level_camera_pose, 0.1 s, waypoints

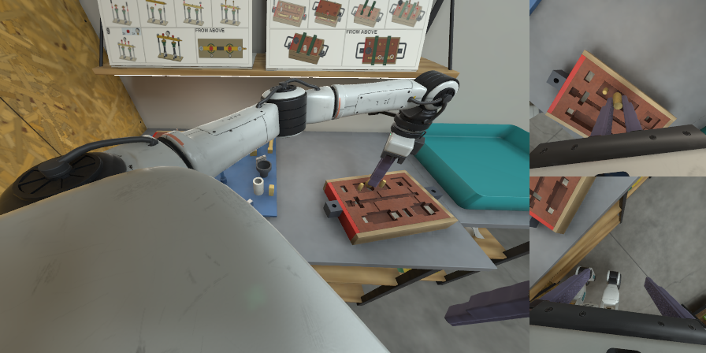R 303 301 -22, 0 100 0, 61 0 -79, 128. L 336 392 372, 0 100 0, 58 0 81, 21. Base. Head 52 46. Camera 468, 0 71 70, 100 0 0
R576575245500600500561500421128 L584598343500600500558500581021 B500500500 E500500

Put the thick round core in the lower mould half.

L584599343500600500558500581000 E497500
